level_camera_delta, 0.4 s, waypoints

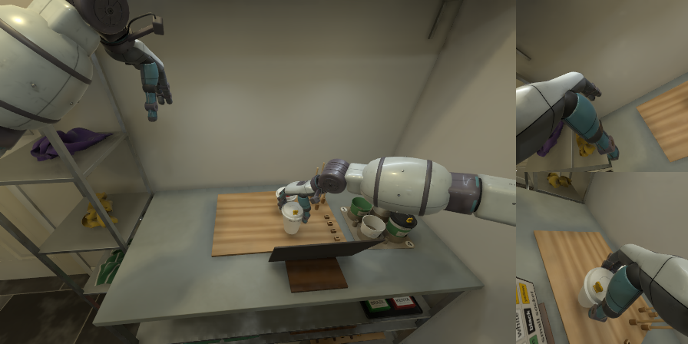R 142 598 563, 1 100 -2, -69 2 73, 84, tips 22 5 154, 34 111 155, 9 108 154. L -276 185 574, 0 100 0, 12 0 -99, 119, tips 22 14 152, 30 -130 154, 6 -130 154. Base. Camera 746, 0 58 81, 100 0 0

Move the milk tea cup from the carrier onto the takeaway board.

R488514500500500500485t500509500i500496500m500496500 L500499499500500499500 B500500500
